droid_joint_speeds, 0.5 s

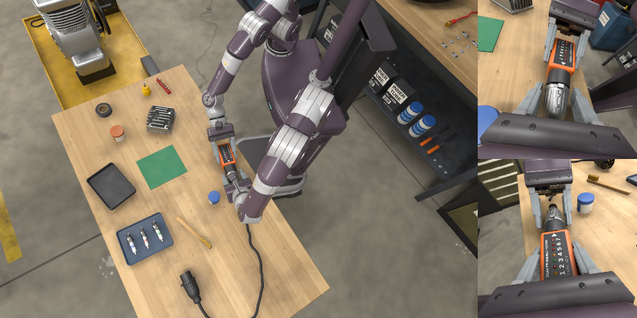R joints -37 17 82 46 -91 -46 -135, 341 225 28, -12 81 -57, 99 15 1, 56. L joints 49 36 37 86 -142 -68 -157, 329 303 27, 6 -79 -61, -98 -15 10, 57. Torso joints 719. Base. Camera 465 681 1060, -15 -39 -91, -98 18 9

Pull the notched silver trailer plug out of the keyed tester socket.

[0.00, 0.00, 0.00, 0.00, 0.00, 0.00, 0.00, 0.51, 0.00, -0.01, 0.01, 0.01, 0.00, 0.01, -0.01, 0.64, 0.000, 0.000, 0.000, 0.000]
